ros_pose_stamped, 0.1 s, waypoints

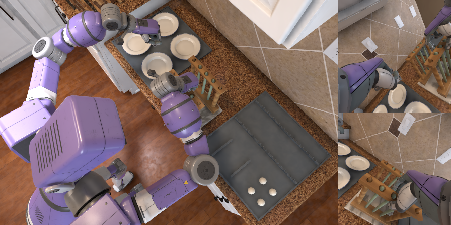R 563 11 256, 1 1 -100, 100 -9 0, 26, tips 16 27 124, 24 68 125, 7 68 125, -11 43 56. L 605 237 303, 17 -9 -98, -85 49 -19, 0, tips 35 -65 102, 21 -42 63, 6 -40 64, -10 -38 59. Base. Camera 273 -269 1118, 19 27 -94, 74 -67 -5
right_pose: {position: {x: 0.5628, y: 0.0111, z: 0.2565}, orientation: {x: -0.738, y: -0.674, z: -0.006, w: 0.002}}
right_gripper: {position: 0.0257}
right_thumb: {thumb_x: 0.0155, thumb_y: 0.0273, thumb_z: 0.1240}
right_index: {index_x: 0.0240, index_y: 0.0681, index_z: 0.1251}
right_middle: {middle_x: 0.0066, middle_y: 0.0680, middle_z: 0.1247}
right_ring: {ring_x: -0.0107, ring_y: 0.0431, ring_z: 0.0557}
left_pose: {position: {x: 0.6054, y: 0.2373, z: 0.3030}, orientation: {x: -0.499, y: 0.862, z: -0.083, w: 0.049}}
left_gripper: {position: 0.0000}
left_thumb: {thumb_x: 0.0345, thumb_y: -0.0652, thumb_z: 0.1018}
left_index: {index_x: 0.0206, index_y: -0.0425, index_z: 0.0634}
left_middle: {middle_x: 0.0058, middle_y: -0.0404, middle_z: 0.0639}
left_ring: {ring_x: -0.0100, ring_y: -0.0379, ring_z: 0.0586}
base: {forward: 0.0000, left: 0.0000, turn_left: 0.000}

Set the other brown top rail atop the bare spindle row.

right_pose: {position: {x: 0.5628, y: 0.0112, z: 0.2555}, orientation: {x: -0.741, y: -0.671, z: -0.006, w: 0.002}}
right_gripper: {position: 0.0256}
right_thumb: {thumb_x: 0.0155, thumb_y: 0.0263, thumb_z: 0.1240}
right_index: {index_x: 0.0239, index_y: 0.0691, index_z: 0.1251}
right_middle: {middle_x: 0.0064, middle_y: 0.0691, middle_z: 0.1248}
right_ring: {ring_x: -0.0108, ring_y: 0.0431, ring_z: 0.0556}
left_pose: {position: {x: 0.6048, y: 0.2369, z: 0.3032}, orientation: {x: -0.498, y: 0.862, z: -0.083, w: 0.049}}
left_thumb: {thumb_x: 0.0342, thumb_y: -0.0658, thumb_z: 0.1013}
left_index: {index_x: 0.0206, index_y: -0.0425, index_z: 0.0637}
left_middle: {middle_x: 0.0058, middle_y: -0.0402, middle_z: 0.0643}
left_ring: {ring_x: -0.0099, ring_y: -0.0374, ring_z: 0.0592}
base: {forward: 0.0001, left: -0.0003, turn_left: 0.000}
